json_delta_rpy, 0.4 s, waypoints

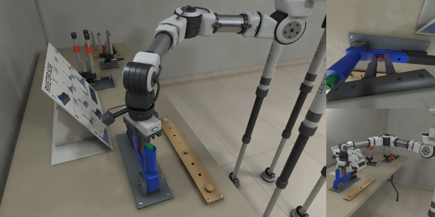R 803 249 853, 0 -1 -100, 45 -89 1, 22. Base. Camera 856 709 1293, -20 -81 -55, -97 22 2

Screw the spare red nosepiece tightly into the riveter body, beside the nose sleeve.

{"arm": {"position": {"x": 0.1, "y": 0.2, "z": 0.0}, "rotation": {"roll": 0.2, "pitch": 0.0, "yaw": 0.3}, "grip": 0.07}}
